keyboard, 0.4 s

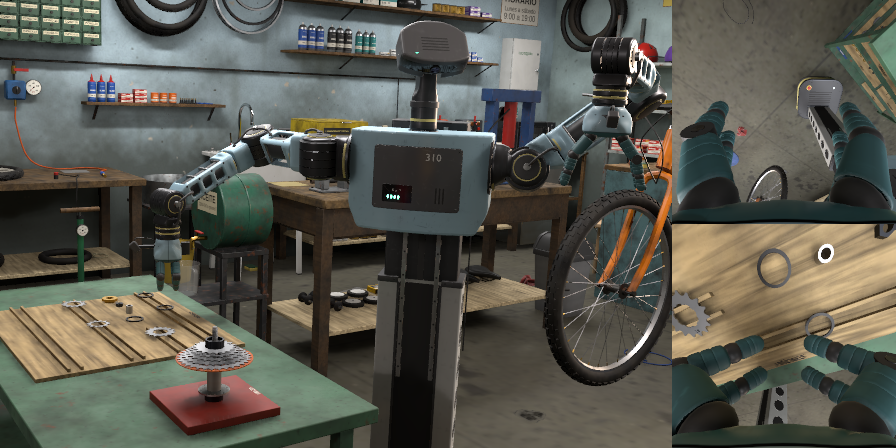R -395 519 1888, 1 100 -1, -24 1 97, 34, tips 19 -25 109, 19 25 110, -19 25 109, -19 -25 110. L 490 150 1425, 0 100 0, -97 0 24, 112, tips 19 66 131, 19 -66 131, -19 -66 131, -19 66 131. Base. Camera 595, 1 17 98, 100 -4 0

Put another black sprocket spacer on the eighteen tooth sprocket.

R> a12 f26 w33 e2
